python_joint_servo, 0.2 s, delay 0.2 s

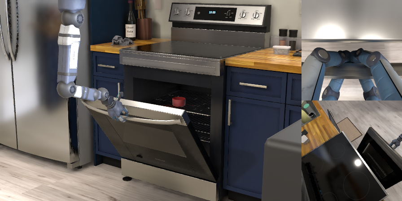R joints -2 -16 97 0 -36 135, 375 12 588, 71 2 -70, -48 -72 -50, 1, tips 0 -12 144, 6 -3 145, 1 6 145, -5 -3 145. Torso joints 247. Base. Camera -1656 -1793 1342, 76 60 -23, 62 -78 0
arm.servo_j([-0.037, -0.282, 1.697, 0.009, -0.622, 2.358])
arm.gripper.move(0.001)
arm.move_thumb(0.000, -0.012, 0.144)
arm.move_index(0.006, -0.003, 0.145)
arm.move_middle(0.001, 0.006, 0.145)
arm.move_ring(-0.005, -0.003, 0.145)
torso.move(0.247)
base.move(0.000, 0.000, 0.000)

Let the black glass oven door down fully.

arm.servo_j([-0.038, -0.287, 1.709, 0.009, -0.629, 2.358])
arm.gripper.move(0.032)
arm.move_thumb(0.000, -0.029, 0.146)
arm.move_index(0.028, 0.000, 0.146)
arm.move_middle(0.000, 0.027, 0.146)
arm.move_ring(-0.028, 0.000, 0.146)
